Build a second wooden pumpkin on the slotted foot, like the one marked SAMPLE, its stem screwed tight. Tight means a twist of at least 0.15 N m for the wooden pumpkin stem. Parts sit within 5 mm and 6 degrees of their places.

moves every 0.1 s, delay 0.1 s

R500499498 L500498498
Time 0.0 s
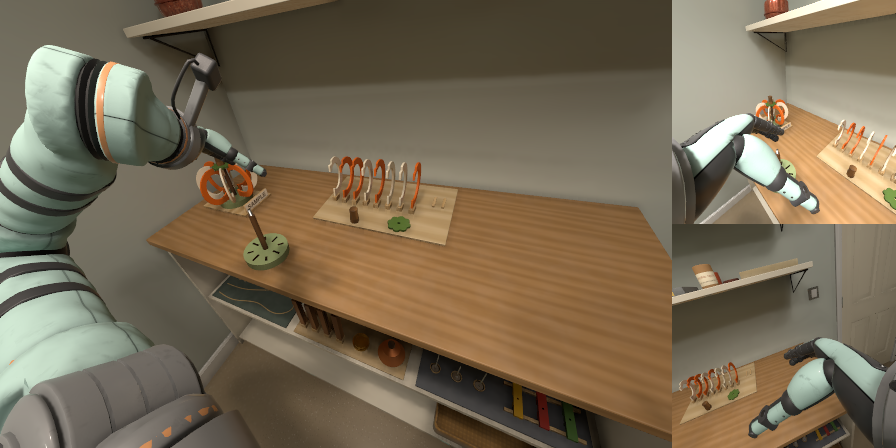C539 R547519268461553575590504544081t513490603i518589604m503590605e609509196 L459537343548575546568501427081t513510603i518411604m503411605e390542306 E543531

R500497498 L500497498
R499493498e498494496 L499493498e498492497
R499488497e497487493 L499488498e496485494
R498483496501500499500e497483491 L499483497501500499500e495479494
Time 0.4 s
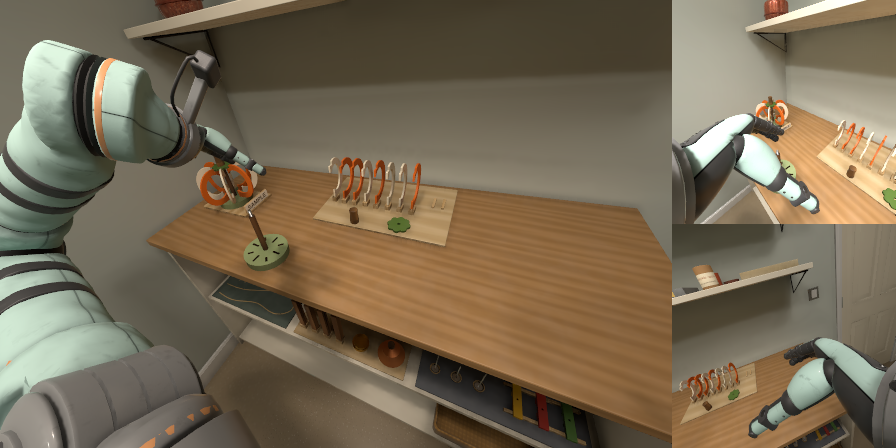C539 R547518269461553575590504544081t513490603i518589604m503590605e608510195 L459536344548575545568501427081t513510603i518411604m503411605e390542305 E543531

R498480497e496481491 L499479496e496475495
R499477498e496480491 L499476497e497473496
R501475498e496479490 L500474499e499472498
R501475499e496479491 L500475499e498472498
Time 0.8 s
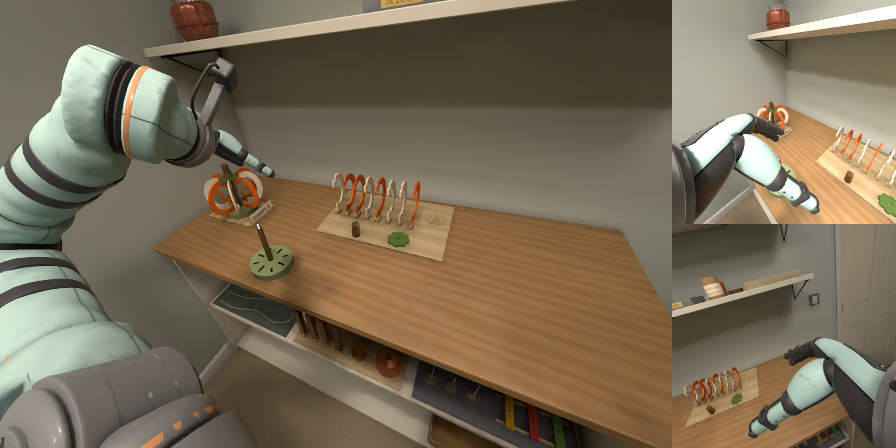C537 R550519272461553576590503544081t513490603i518589604m503590605e610511195 L463537348549574546568501427081t513510603i518411604m503411605e393541308 E543531

R501478499e497480493 L500478498e498474497
R500479498e497480493 L500478498e498475498
R500478498e496479493 L500477499e498475498
R500478499e497480494 L500477499e498475498
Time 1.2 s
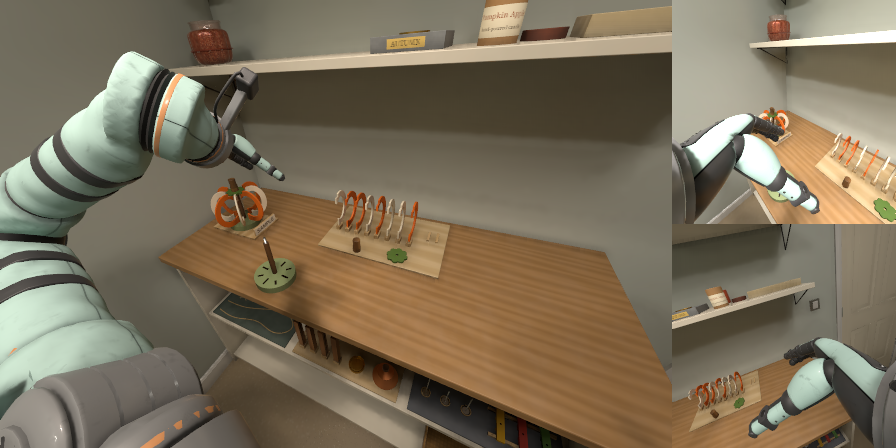C536 R554520275461553576590503544081t513490603i518589604m503590605e611511195 L466538351549574546568501427081t513510603i518411604m503411605e395539311 E543531

R500478499e497480495 L500478498e499476498
R501480499e497481495 L500479498e498477498
R501479499e497481495 L500479499e499477498
R500479498e497481495 L500479499e499478499
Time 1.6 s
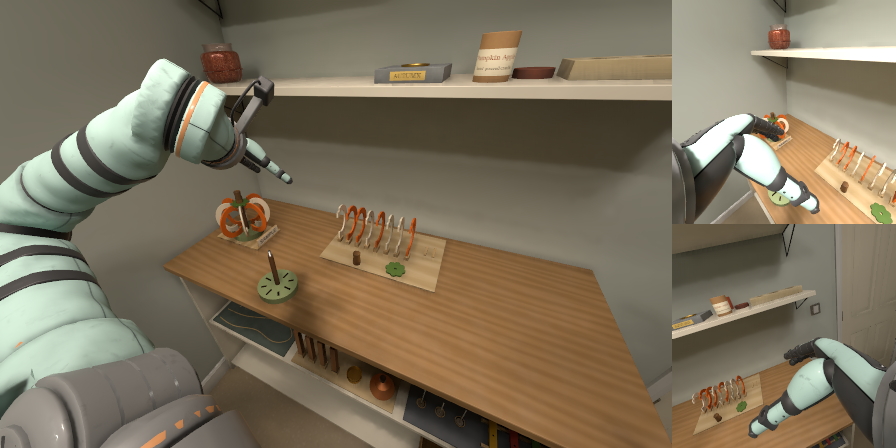C534 R557521279462553576590503544081t513490603i518589604m503590605e613512196 L470539355549574546568501426081t513510603i518411604m503411605e398539313 E543531

R500481498e498482496 L500480498e499478499
R500479498e498481496 L500478498e499477499
R500479498e498480496 L500479499e499478499
R500480499e498480497 L500479499e499478499
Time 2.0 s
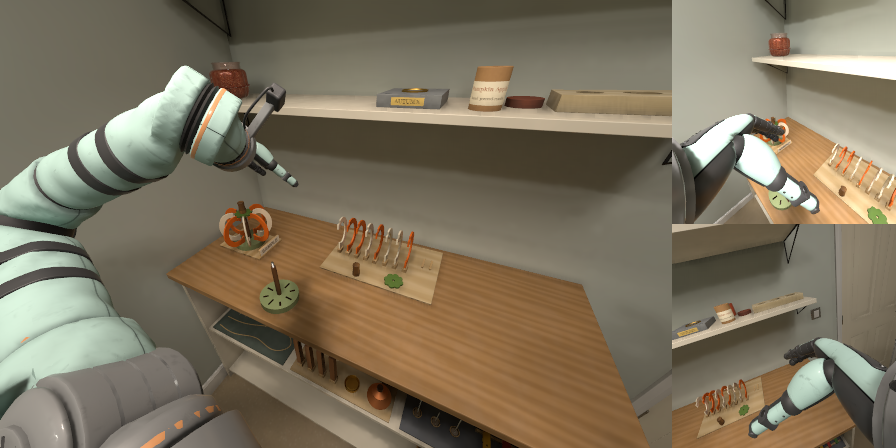C533 R560521282462553576590503544081t513490603i518589604m503590605e615514197 L473539358549574546568501426081t513510603i518411604m503411605e400539316 E543531

R500479499e498480497 L500479499e500477499
R500479499e498481497 L501479498e500478499
R501481499e499483498 L501481498e500480500
R501481499500500501500e499482498 L500481499e500480500
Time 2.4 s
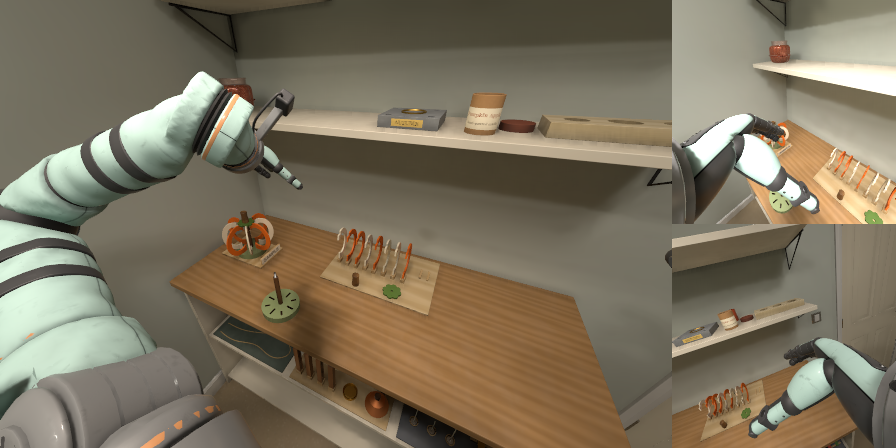C532 R562522284462553576590503543081t513490603i518589604m503590605e615514197 L475540360549574546568501426081t513510603i518411604m503411605e402539317 E543531

R501480499e499480498 L500479499500500501500e500478500
R501480498e499479498 L500479499e500478500
R500479498e499478498 L500478499500500500500e500478500
R500479499e499478499 L501478499e499478499
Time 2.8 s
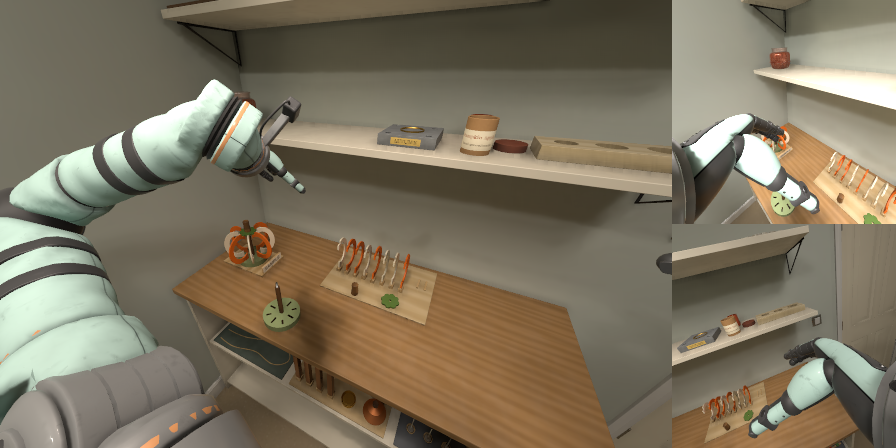C531 R564523285461552576590504543081t513490603i518589604m503590605e616514198 L476541361548575545568501426081t513510603i518411604m503411605e403538319 E543531

R500482499e500481500 L501482498e499480499
R501487499e500485500 L500487498e499486500
R501492499e500491500 L500491499e500493501
hold
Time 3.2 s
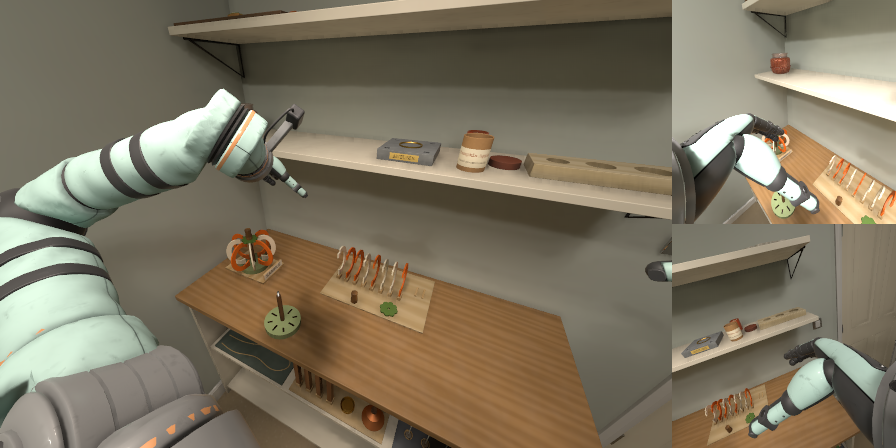C531 R565525286461552576590503543081t513490603i518589604m503590605e617516198 L477543362548575545568501426081t513510603i518411604m503411605e404539319 E543531

hold
hold
hold
R500497498
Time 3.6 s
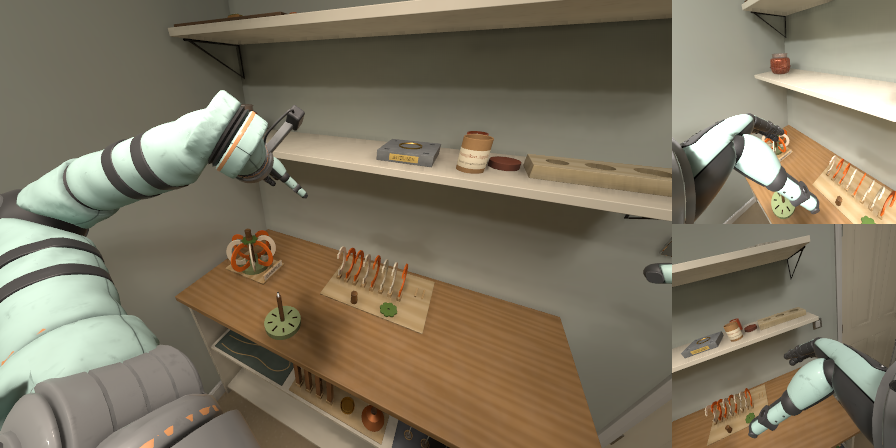C531 R564526286461552576590504543081t513490603i518589604m503590605e617515198 L477544362548575545568501426081t513510603i518411604m503411605e404539319 E543531

R501497497499500500500t500502501i500498501m500497500 L501498498499500500500t500498501i500502501m500503500
R509499495497497501500t500508501i500492501m500492500 L503500497495501499500t500492501i500508501m500508500
R518501492495493503500t500511501i500489501m500488500 L506503496491503498500t500489501i500511501m500512500
R530505486493488505500t500512500i500488500m500488500 L511506493485505497500t500488500i500512500m500512500
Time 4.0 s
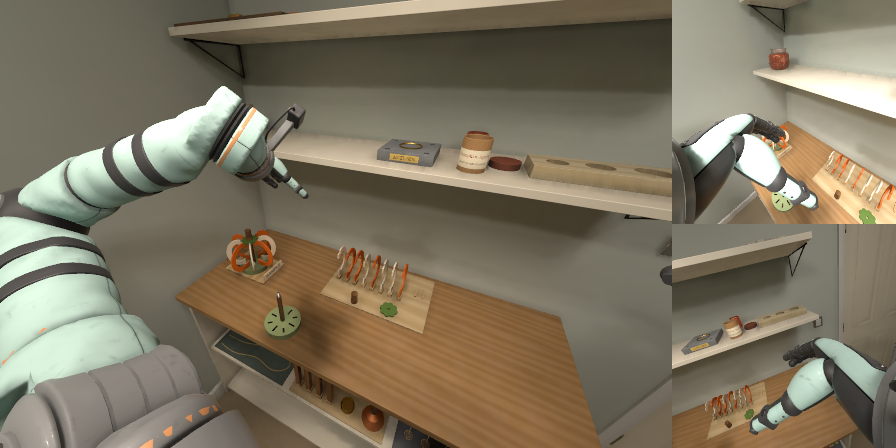C531 R567526285458555573588506546077t513494604i518584606m503585605e618517196 L478544362550577541567496426077t513506604i518416606m503415605e404539320 E543531

R540509480493482506500t500512500i500489500m500488500 L514508490480507496500t500488500i500511500m500512500
R547518478499478505500t500512500i500489500m500488500 L517509486476509494500t500488500i500511500m500512500
R549527480507477505500t500513500i500488500m500488500 L519509482473510492500t500488500i500512500m500512500
R546536485513483505500t500513500i500489500m500488500 L518508480472510491500i500504500m500502500
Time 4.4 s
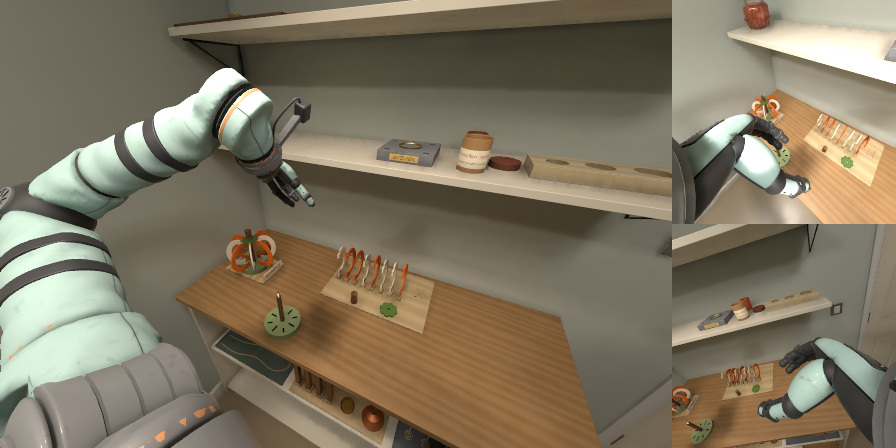C531 R584533277436554554571515569049t513508605i518570606m503570605e620531175 L484550356559580508556466425049t513492605i518430606m503430605e406538321 E543531

R542543491517491504500t500503500i500499500m500499500 L517507479472510490500t500499500i500501500m500501500
R538549496519500503500t501512498i500492499m500496499 L517507479473509489500t500501500i500501500m500501500
R535551497519507504500t500501500i500496500m500496500 L516507480473509488500t501490499i500510499m500506499
R536551493518514504500t500503500i500495500m500495500 L516506480473508486500t500499500i500502500m500502500
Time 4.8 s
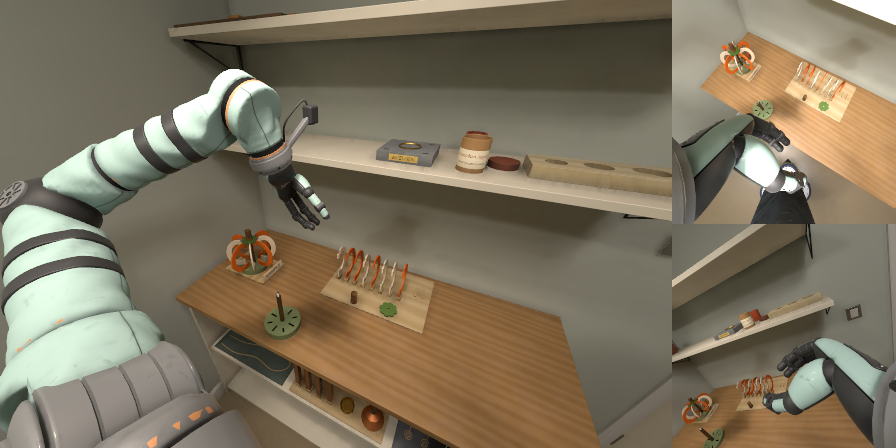C531 R602552274428534560564499577031t513519604i518561605m503563605e616546158 L493553346569565468538430440041t513487605i518434606m503434605e407537323 E543531

R538548489517520505500t500502500i500498500m500499500 L516506481473506485500t500493499i500504499m500503499
R538542485515524505500t501515496i500490497m500496498 L516507482473504484500t499503500i500497500m500500501
R538536482513527504500t500501500i500498500m500499500e490511487 L516509484474502484500m500501500e497506499
R538532479510528503500t500508498i500494498m500496499e493504491 L515511486474501484500
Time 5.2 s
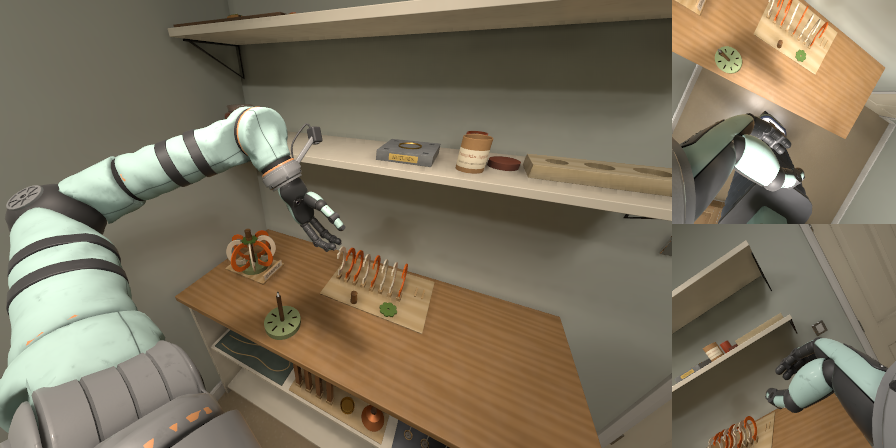C531 R620572270450512586585487551017t513526603i518554604m503558604e611564150 L501555337576529442515405472032t513483604i518438605m503437605e407539324 E543531

R539529477507529503500t499492502i500505501m500501501e494508493 L515514489473499484500
R539527474505530504500 L517516490473497484500
R540525470503530504500 L519517490473495484500
R539524467500530504500 L520518491474493485500
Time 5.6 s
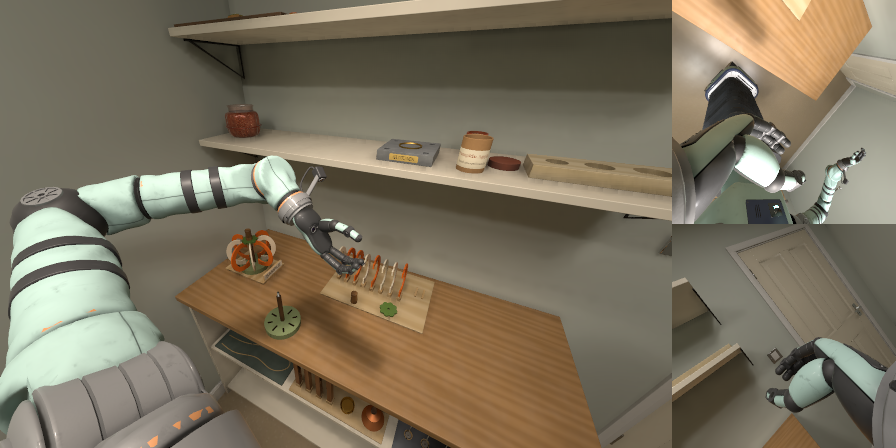C531 R640584259492502600599488508023t513522604i518557605m503558605e608568146 L510560332579485441490401513035t513485604i518437605m503437605e407541324 E543531

R538524465499530504500t500499500 L520520492474491487500e505518510
R535524462498529504500 L522521492474489488500e503547511
R533524461496529505500 L525521490473489489500
R530523459495528507500 L528522489472489492500
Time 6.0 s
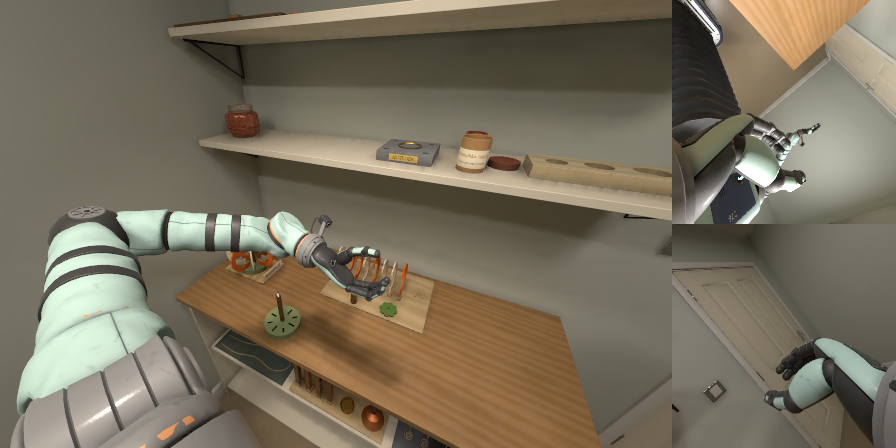C531 R658596242536506593593493464025t512520604i518558605m503559605e605573144 L519568330579449466467418547035t512485604i518437605m503437605e409550328 E543531

R527521458494528508500 L530521489472489494500
R524523456493528509500e493516500 L533522488472489496500
R522524454492527510500e493516501 L536523486471489498500
R518524454492526512500e497509502 L540523484471490501500
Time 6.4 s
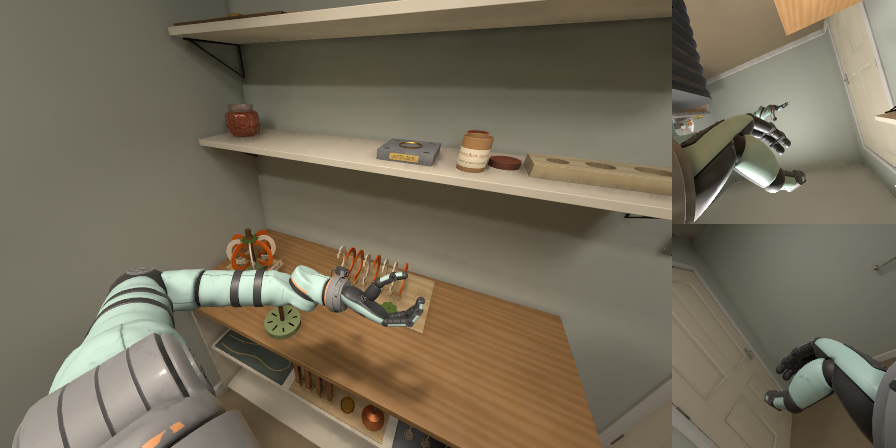C531 R672607222569522569571497430025t512520604i518558605m503559605e603579143 L534578327576435505450448570035t512485604i518437605m503437605e415581328 E543531

R514524454492525514500e502502503 L543525482471491505500
R509523456491524516500e502503503 L545526478472493508500
R505522458492522518500e501505504 L547527475473495511500
R501521461493520520500e505496504 L548527472474497514500
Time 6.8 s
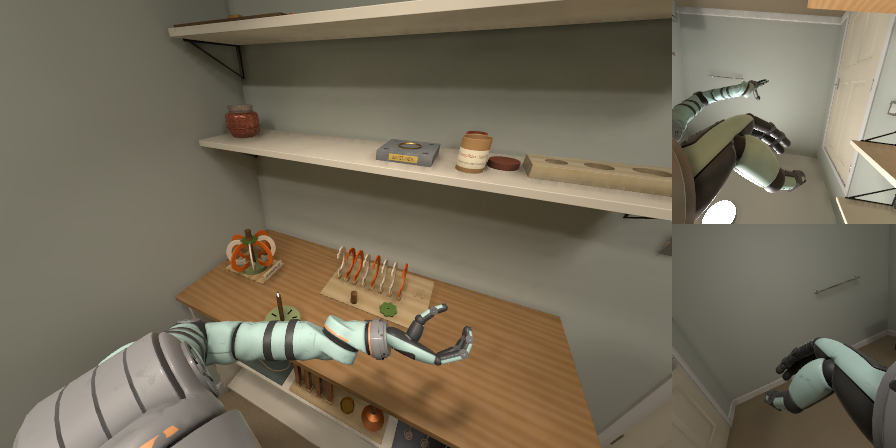C531 R677618202581543540545498411025t512520604i518558605m503559605e602580143 L550589322576447537444474579035t512485604i518437605m503437605e430606322 E543531

R498520463493519522500e506494504 L547526469476500515500
R495518468495517523500e504498504 L545525465480502516500
R493515475497513522500 L543524462482504518500
R492511482499509519500 L538522461484505519500
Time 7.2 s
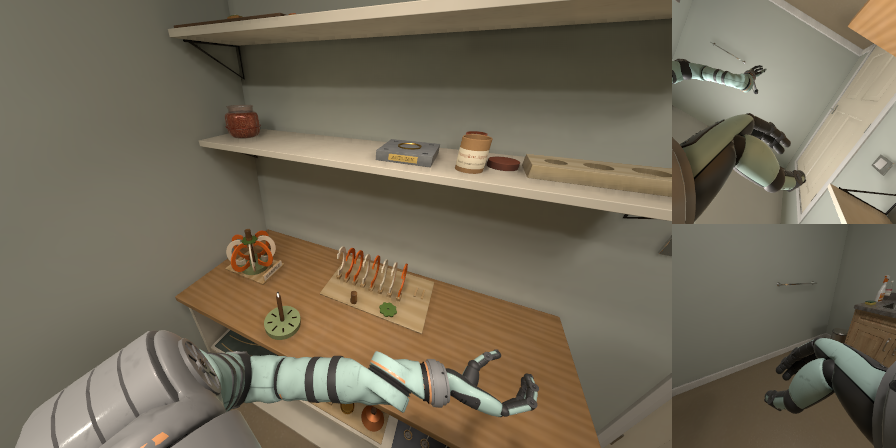C531 R676631183566574510517498401025t512520604i518558605m503559605e603579144 L574604307584485552447493584035t512485604i518437605m503437605e452620314 E543531

R492507488500507516500 L533519462486506518500
R493504492500504512500 L526514467489506515500e539500496
R495502496500502507500 L519511472492506513500
R496499498500501503500 L512507479495505509500
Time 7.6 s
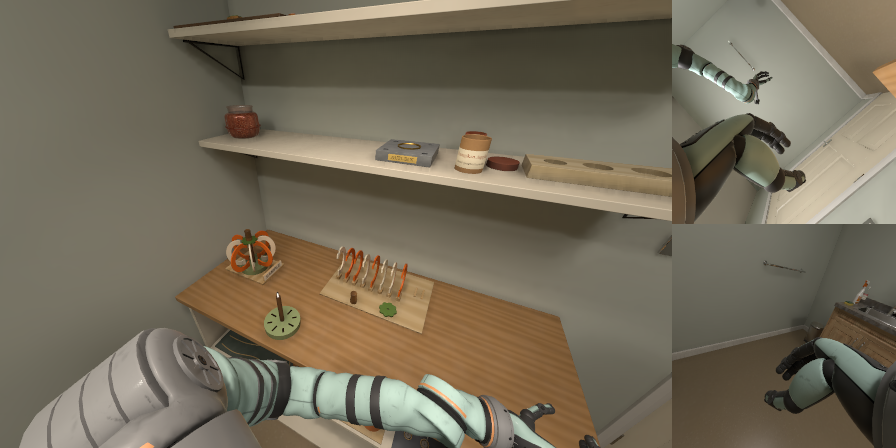C531 R673635177550586504509500400025t512520604i518558605m503559605e603578145 L588613293588513546454498589035t512485604i518437605m503437605e470622311 E543531

R498498500500501501500 L507503487497503506500
L503500493
L500499498499500501500
hold
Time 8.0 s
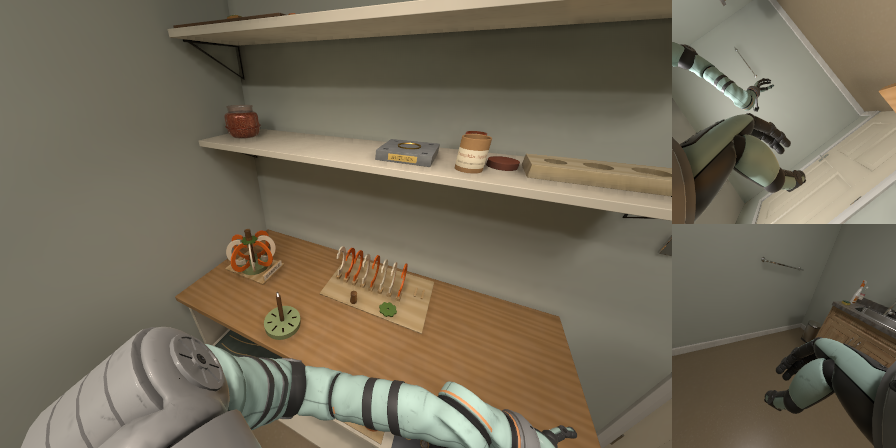C531 R672635177547588504507500400025t512520604i518558605m503559605e603578145 L592616286588525541459498591035t512485604i518437605m503437605e477620311 E543531

hold
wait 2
R498497500 L498497500
R497496500 L497497500
hold
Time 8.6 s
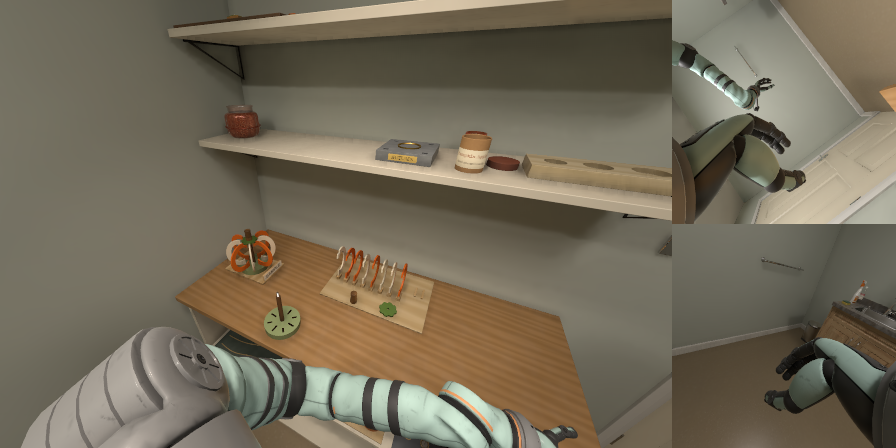C531 R672635177547588504508500400025t512520604i518558605m503559605e603578145 L592616286588525541458498591035t512485604i518437605m503437605e477620311 E543531

hold
hold
B500502503
B502511512
B505523526
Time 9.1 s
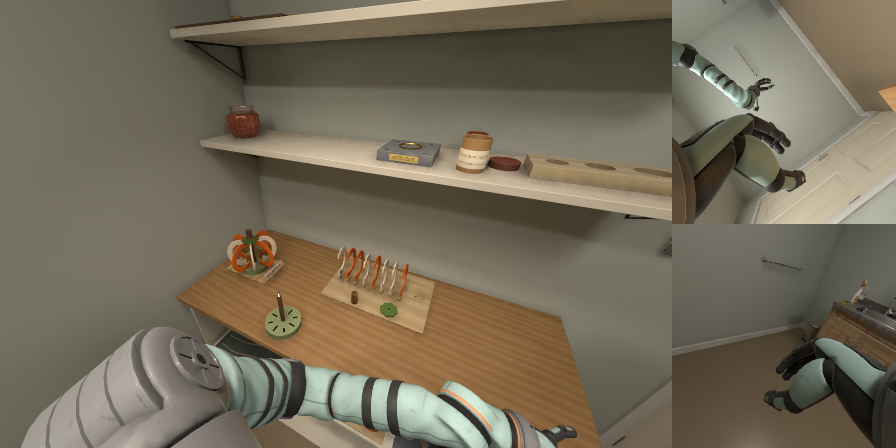C531 R672635177547588504508500400025t512520604i518558605m503559605e603577145 L592616287588525541458498591035t512485604i518437605m503437605e477621311 E543531

B506534540
B507544551
B508553560
B509559566
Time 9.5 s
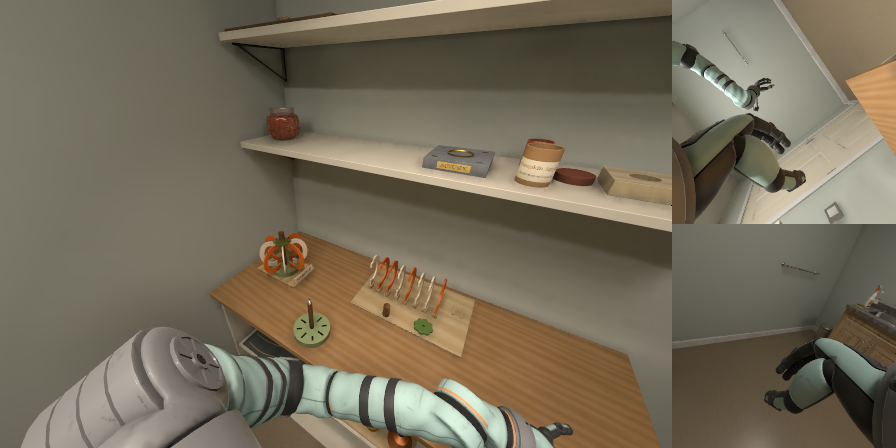C531 R671635178547588504508500400025t512520604i518558605m503559605e602577141 L590616288588525541458498591035t512485604i518437605m503437605e478620311 E543531

B509561570
B509561570
B509558566
B508552559
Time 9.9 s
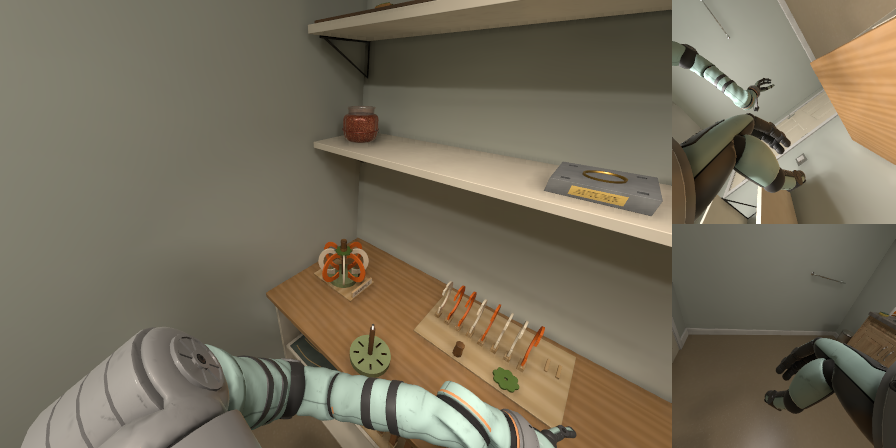C531 R672634176547588503508500400025t512520604i518558605m503559605e603577138 L592616286588525541458499591035t512485604i518437605m503437605e480620307 E543531

B507544550
B506533539
L501498496 B504521525
B502510512
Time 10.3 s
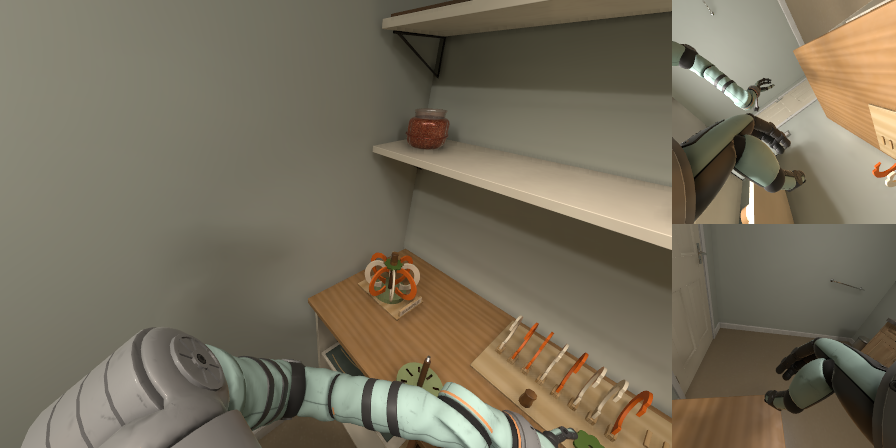C531 R672633175548588503507499400025t512520604i518558605m503559605e605577140 L592616285588525540459499591035t512485604i518437605m503437605e480620307 E543531

B504506509
B510512518
B518522532
B525530545
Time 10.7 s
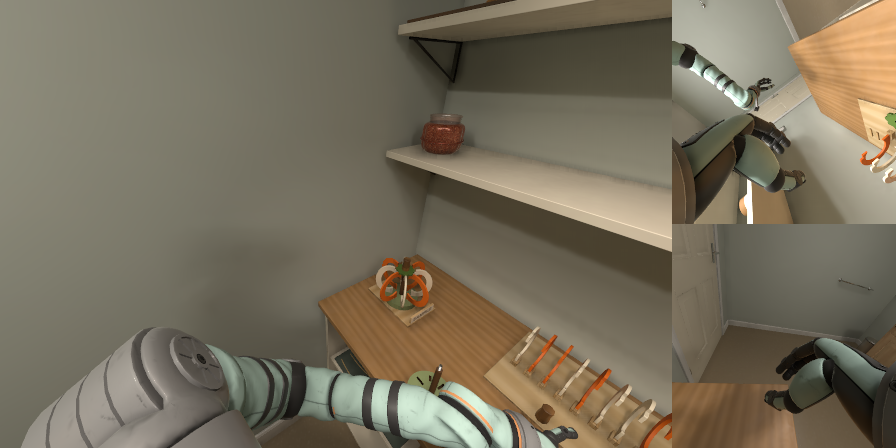C530 R672636178547588505507501400025t512520604i518558605m503559605e602578146 L592615288588525541458497591035t512485604i518437605m503437605e478621314 E543531

B530538556
B534545564
B537548570
B538548571
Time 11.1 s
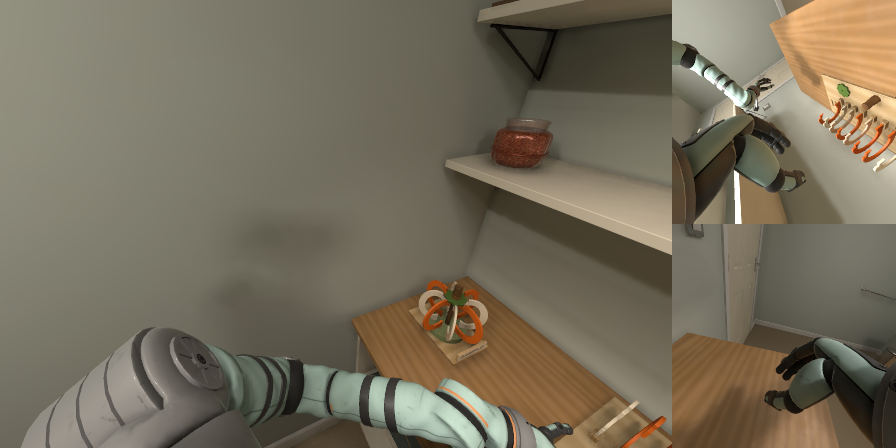C531 R671635178548588504508500400025t512520604i518558605m503559605e603577145 L591616287588525541458498591035t512485604i518437605m503437605e475620312 E543531

B536547569
B533544564
B530538557
B525531547
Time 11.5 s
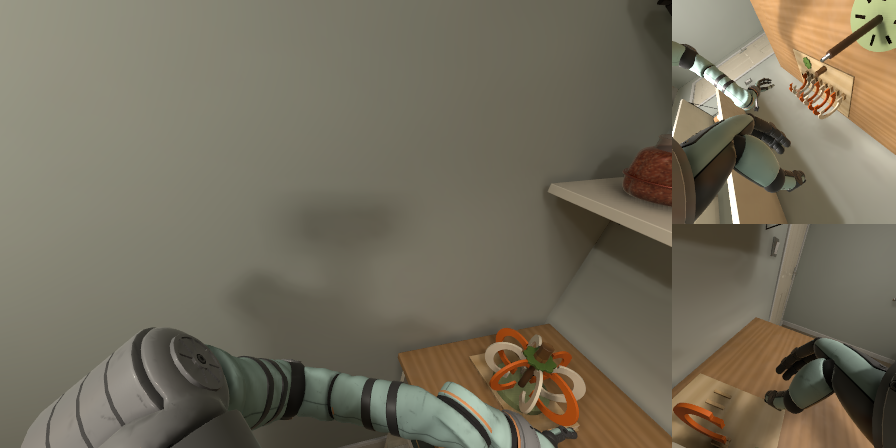C531 R671635176547588503507500400025t512520604i518558605m503559605e601577138 L591616286588525541458498591035t512485604i518437605m503437605e478621307 E543531

B519523534
B511514519
hold
R500500493
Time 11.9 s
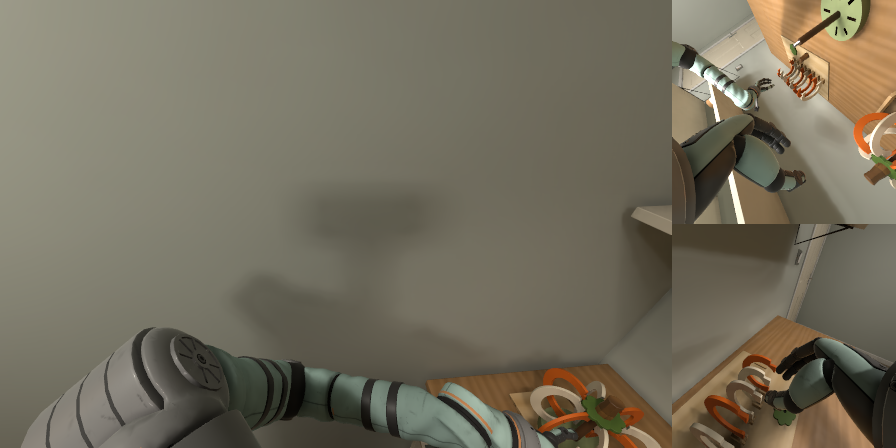C532 R672634175548588503507499400025t512520604i518558605m503559605e603577140 L592616285588525540459499591035t512485604i518437605m503437605e477621307 E543531

hold
hold
hold
hold
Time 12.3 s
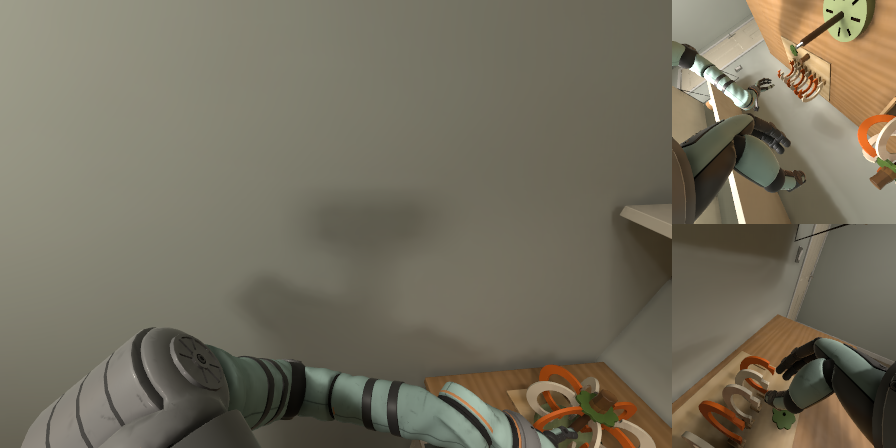C531 R672635177547588504507501400025t512520604i518558605m503559605e603577146 L592615287588525541458498591035t512485604i518437605m503437605e477621312 E543531

hold
hold
hold
hold
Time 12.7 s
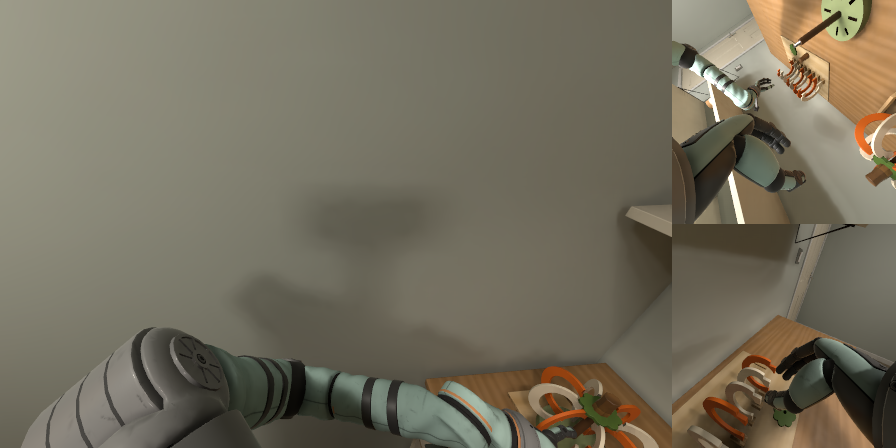C531 R672634176547588504508500400025t512520604i518558605m503559605e604577144 L592616286588525541458498591035t512485604i518437605m503437605e477620310 E543531

E490502
E470505
E443510
E414516
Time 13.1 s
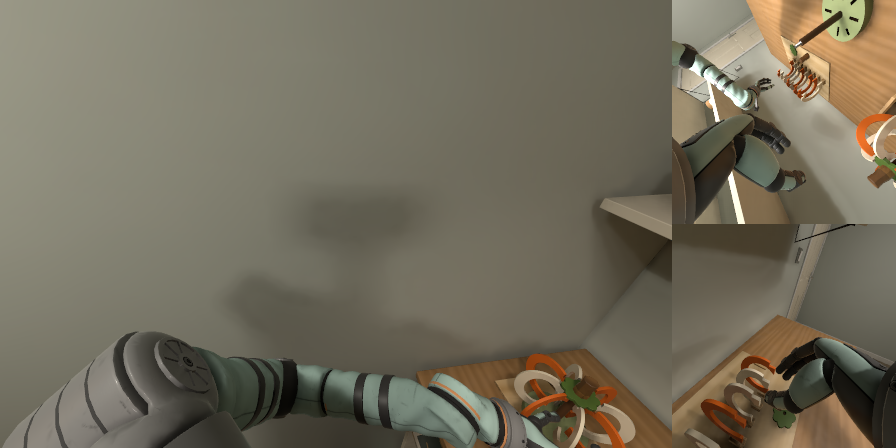C531 R674634184547588506512500401025t512520604i518558605m503559605e607577150 L589615290586525544454498589035t512485604i518437605m503437605e474620310 E541531

E387521
E364524
E348527
E339529
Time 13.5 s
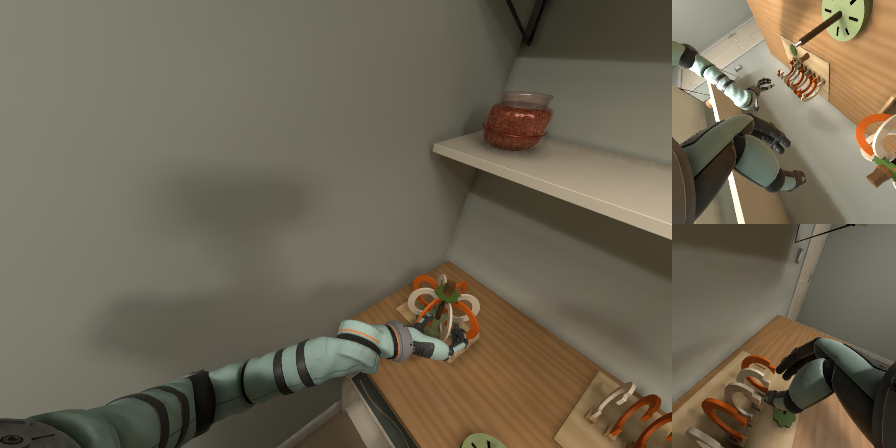C537 R672632279538588529561500421025t512520604i518558605m503559605e633575215 L545613328551525582416498553035t512485604i518437605m503437605e436618285 E510537

E337529
E343528
E356526
E375523
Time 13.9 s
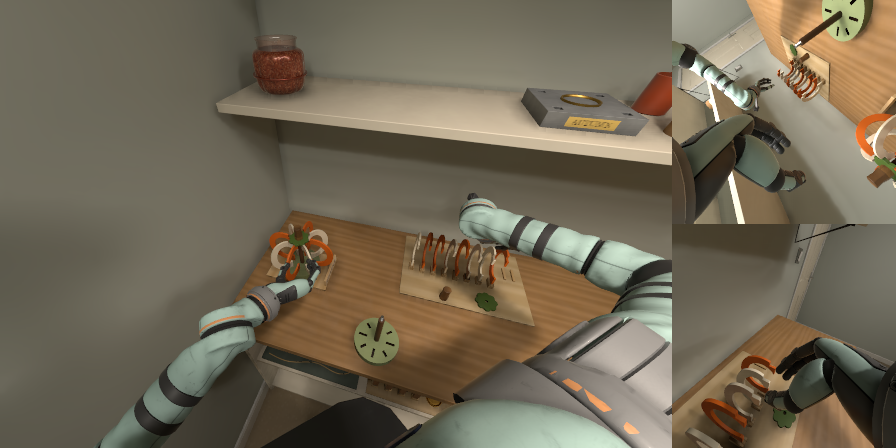C544 R610630372514588546596500471025t512520604i518558605m503559605e616573297 L479611336493525597400498494035t512485604i518437605m503437605e415616238 E474543

E400518
E429513
hold
hold
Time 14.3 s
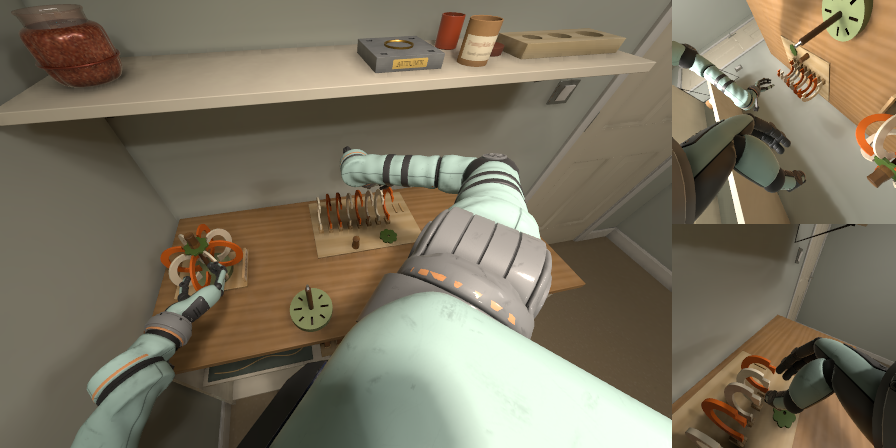C549 R527628409489588546598500522025t512520604i518558605m503559605e568571346 L430609313447525581416498446035t512485604i518437605m503437605e423614196 E445549

hold
hold
hold
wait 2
R495496491
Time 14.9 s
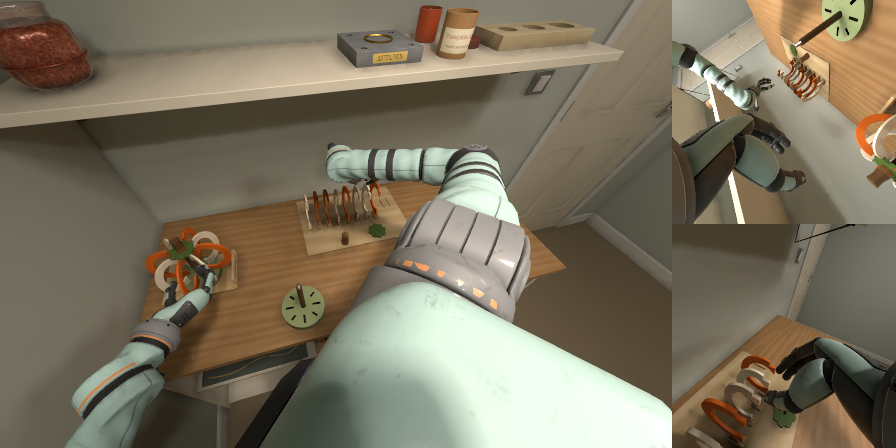C549 R520628409488588546597500526025t512520604i518558605m503559605e564571348 L427609311444525579418498443035t512485604i518437605m503437605e424614193 E443549

R489495483
R484497479
R481500479
R485508485
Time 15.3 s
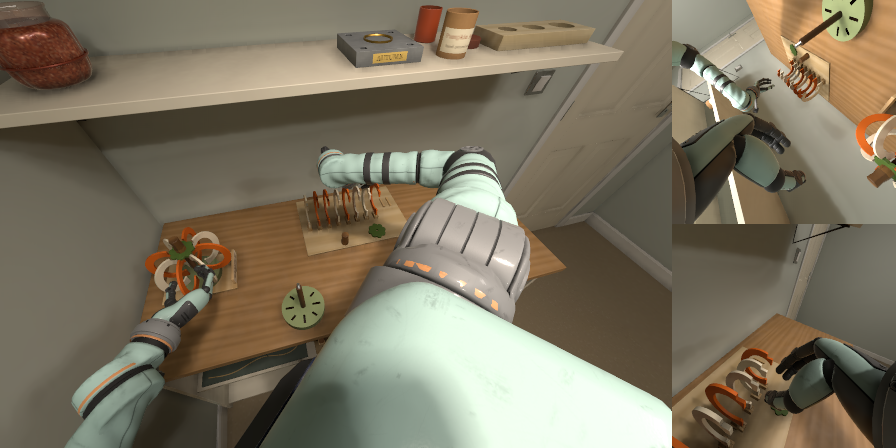C549 R515628403488588546597500526025t512520604i518558605m503559605e563572348 L427609311444525579418498442035t512485604i518437605m503437605e424614193 E443549

R491516493500499500500
R503516503
R514513512
R522511521
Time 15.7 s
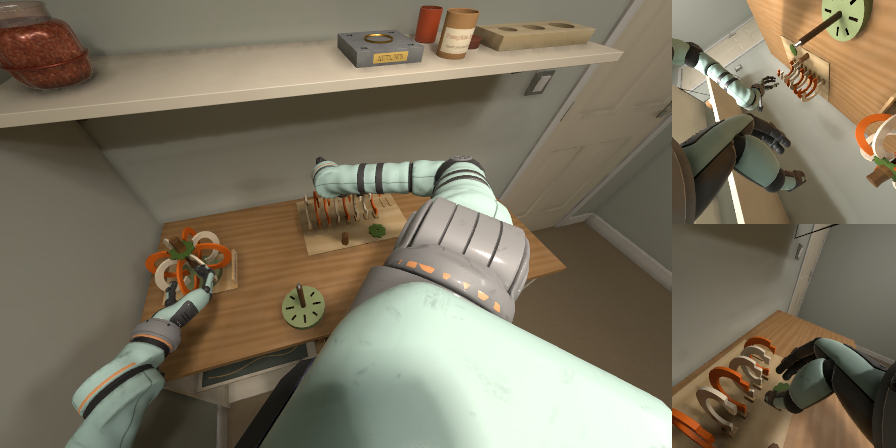C549 R514634402488588546597500526025t512520604i518558605m503559605e561577348 L427609311444525579418498442035t512485604i518437605m503437605e424614194 E443549

R525510527e504499498
R520512529
R511514526e489498507
R503512518e486491511
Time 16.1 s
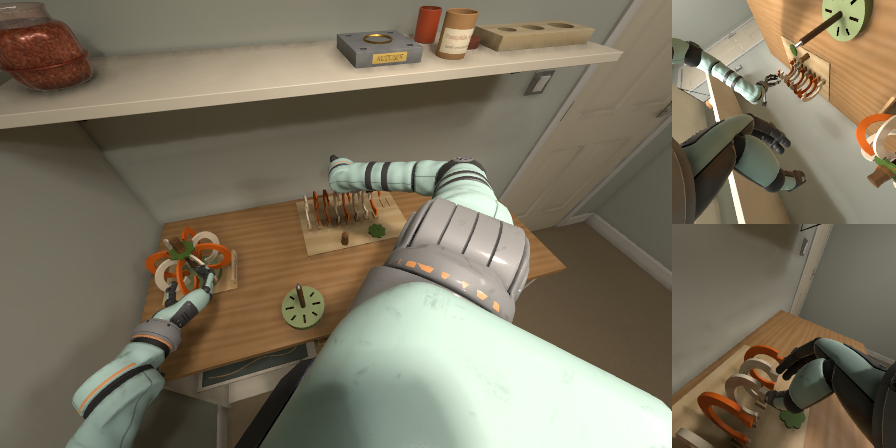C549 R522641414487588546597500526025t512520604i518558605m503559605e561577348 L427609311444525579418498443035t512485604i518437605m503437605e424614194 E443549

R501507511e489491509
R501502504e494494505
hold
hold
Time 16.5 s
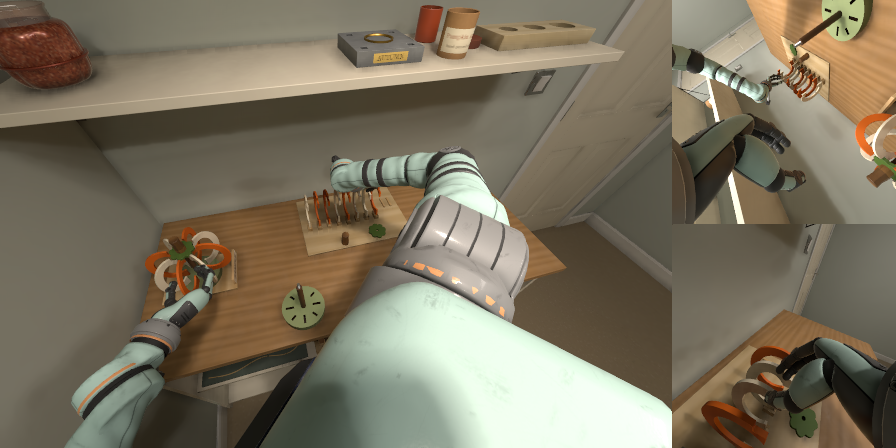C549 R523644419488588546596500526025t512520604i518558605m503559605e557574351 L427609311444525579418498442035t512485604i518437605m503437605e424614193 E443549

hold
R499504501t500502500i500499500m500498500e494500503
R498509505t500505500i500497500m500495500e488499506
R498510506e487497506 L499499499
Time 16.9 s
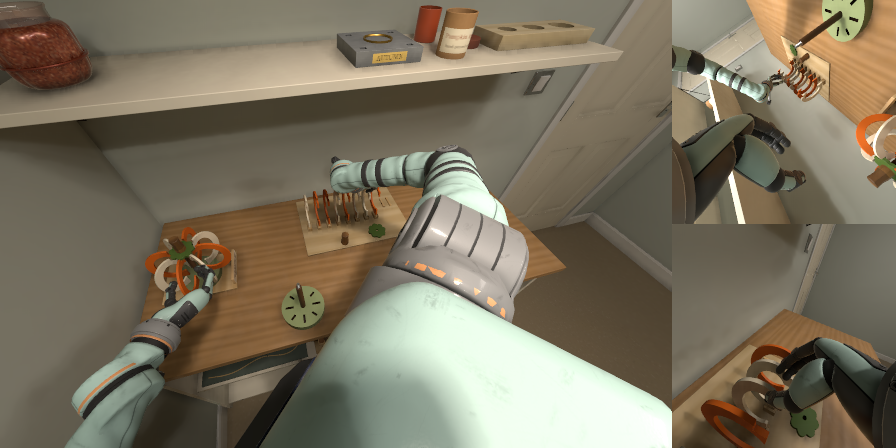C549 R522646420487588546596500526024t513521604i518557605m503558605e555573352 L427609311444525579418498442035t512485604i518437605m503437605e424614194 E443549

R499510505t500504500i500497500m500495500e486497506
R499509504t500504500i500497500m500496500e487499505
R499511505i500497501m500497501e490502503
R499511506499499501500t500504500i500497501m500497501e495503501
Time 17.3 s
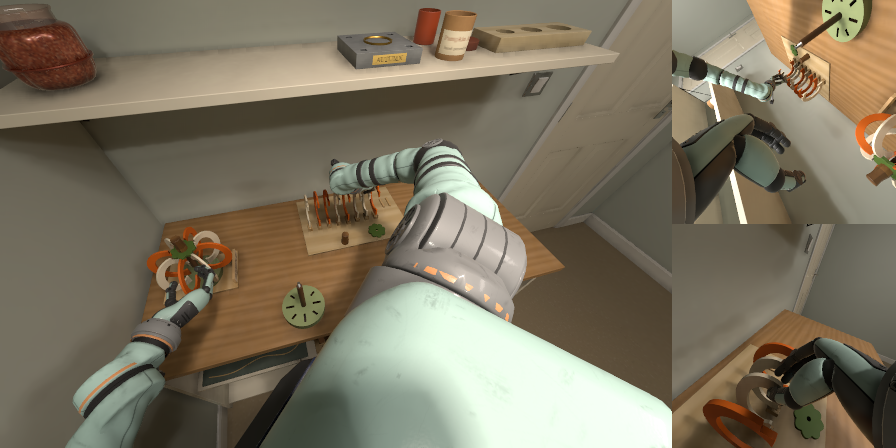C549 R522648423489588547597498526014t513526604i518553605m504552604e550572357 L427609312444524579418499442035t512485604i518437605m503437605e424614196 E443549

Rt500504500i500497500
R498511505t500504500i500495500m500498501
Rt500499500i500495500m500498501
Ri500495500
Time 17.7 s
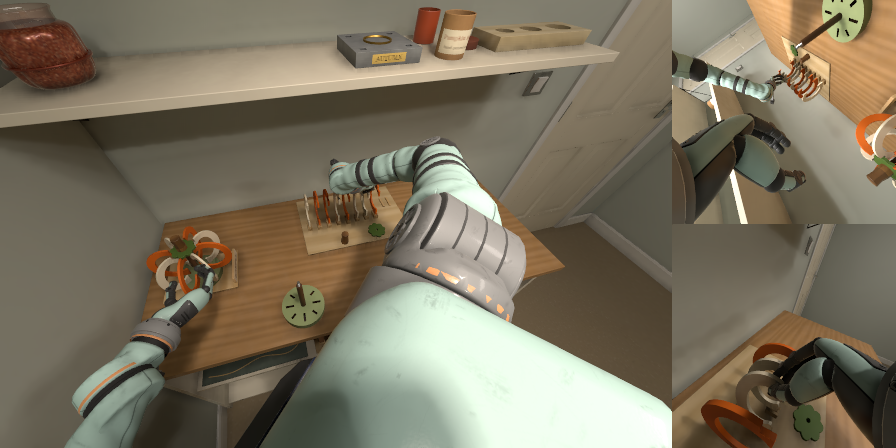C549 R522648423490588547596497526007t513529605i518548605m504548604e549571357 L427609312444524579418499442035t512485604i518437605m503437605e424614196 E443549

Ri500494500m500499502
Rm500499502
Rm500499502
R497508505i500499499m500498501
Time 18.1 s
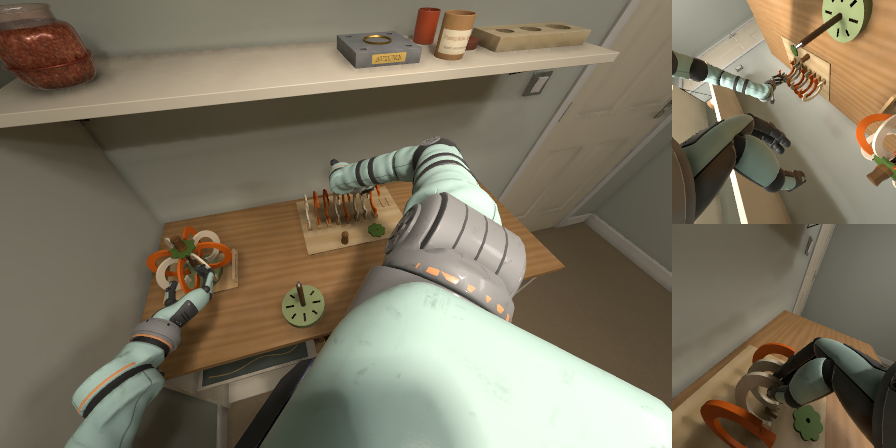C549 R522648424490588547596497526005t513527605i518544606m504545604e549571357 L427609312444524579418499443035t512485604i518437605m503437605e424614196 E443549

R497504506
R497499506m500497501
R497493504t500505499i500496499m500502501
R498489501t501509498i499495498m500501500
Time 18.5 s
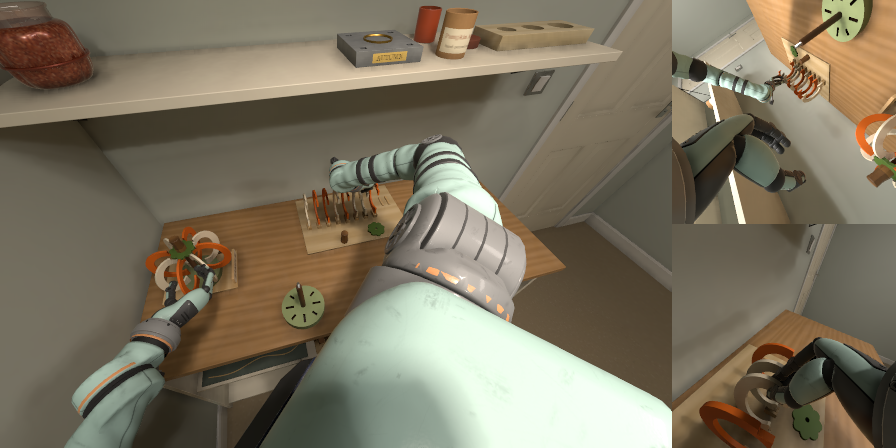C549 R522648423489588546596499526005t513526605i518542605m504544605e549570356 L427609311444525579418498442035t512485604i518437605m503437605e424614195 E443549

R500487498t501510497i499495498m500501499
R500490496i499494498m500499499
Rt501508498i500493497
hold
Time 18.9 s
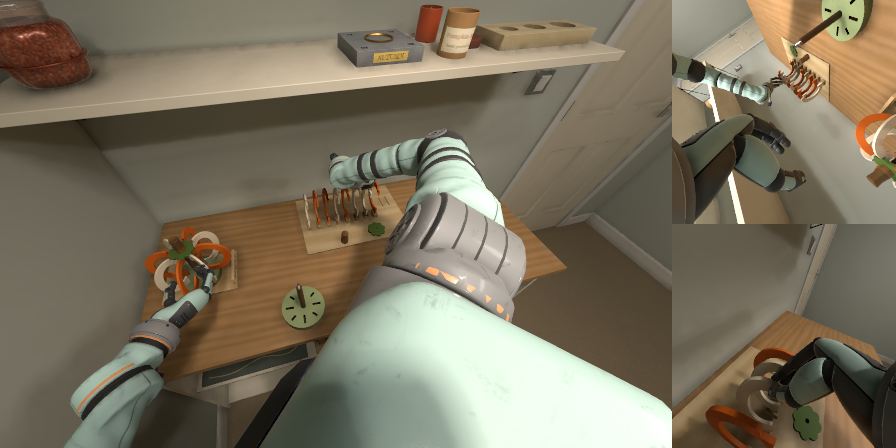C549 R522645423488588546596500527003t512528604i518542606m504544604e551567355 L427609310444525579418498443035t512485604i518437605m503437605e424614193 E443549

hold
hold
hold
R504495489
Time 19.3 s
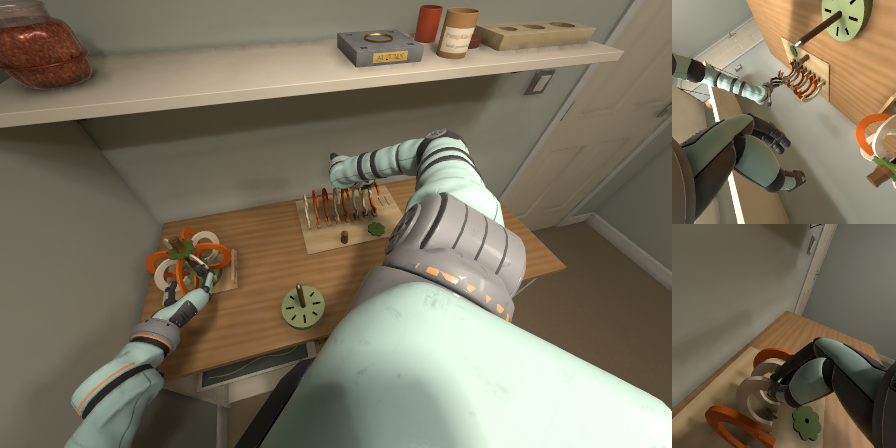C549 R522645423488588546596500527003t513528605i519542605m504544604e551567355 L427609311444525579418498443035t512485604i518437605m503437605e424614193 E443549

R507492479
R510489468
R512486458
R511485448499498500500
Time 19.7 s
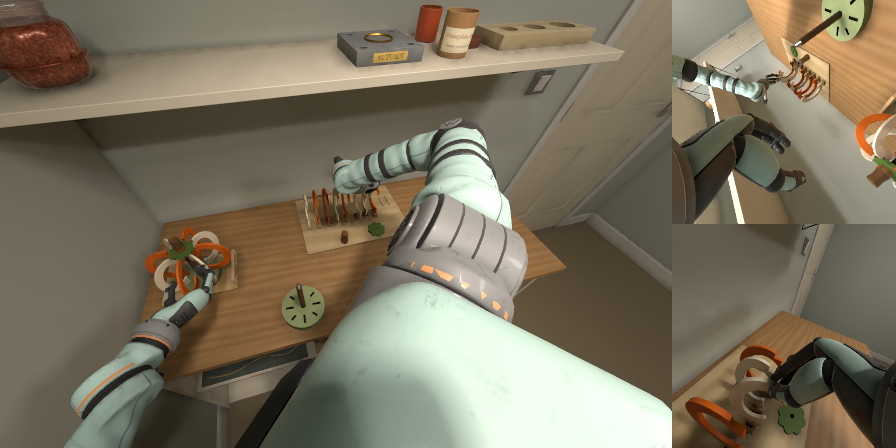C549 R524642415487588546596500527003t512528605i519541605m504545605e556562354 L427609311444525579418498443035t512485604i518437605m503437605e424614193 E443549

R506486443499496500500t503508498m500498499
R495488444500494500500
R484491448500491499500
R470495453499488499500
